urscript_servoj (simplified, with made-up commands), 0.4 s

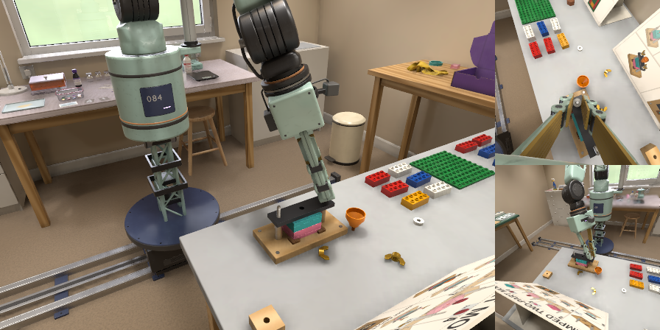R joints -4 55 90 38 28 91, 950 159 111, 17 30 -94, 86 -51 0, 21. Torso joints 229. Camera 1393 -244 500, -78 39 -49, 46 89 -3
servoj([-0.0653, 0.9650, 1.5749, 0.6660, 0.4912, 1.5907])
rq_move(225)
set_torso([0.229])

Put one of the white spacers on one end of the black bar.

servoj([-0.0654, 0.9711, 1.5764, 0.6760, 0.4839, 1.5800])
rq_move(233)
